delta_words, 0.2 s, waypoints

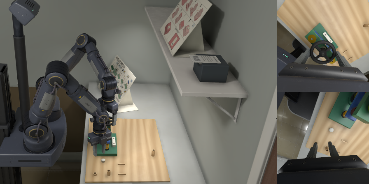R -116 1079 1367, 0 100 0, 82 0 57, 37. L -93 1006 1559, 0 100 0, 77 0 -63, 88. Base. Camera 1190, 4 47 88, 100 -8 0

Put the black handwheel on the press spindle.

R down 1 L down 1 tipaway 0 open 15 B500500500
